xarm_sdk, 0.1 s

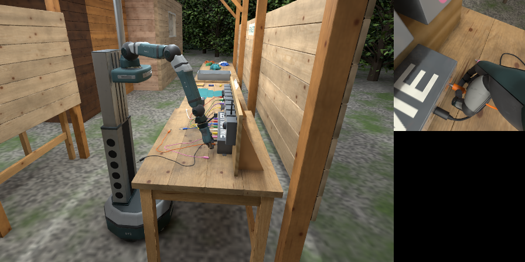R 613 -247 874, 39 46 -80, -1 -87 -50, 0, tips 16 36 106, 18 57 108, 7 45 63. Base. Camera 622 -1512 1509, -8 92 -39, 100 9 1
arm.set_servo_cartesian([613.2, -247.1, 873.6, -148.1, -19.5, -12.4])
arm.set_gripper_position(3)
arm.move_thumb(16.1, 35.6, 105.5)
arm.move_index(18.5, 57.2, 108.3)
arm.move_middle(6.5, 44.6, 62.6)
base.move(0.0, 0.0, 0.0)

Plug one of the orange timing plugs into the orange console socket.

arm.set_servo_cartesian([624.4, -246.8, 875.5, -148.1, -19.5, -11.9])
arm.set_gripper_position(0)
arm.move_thumb(21.4, 58.3, 90.7)
arm.move_index(23.9, 33.2, 89.4)
arm.move_middle(6.5, 44.7, 62.5)
base.move(0.1, 0.0, 0.0)
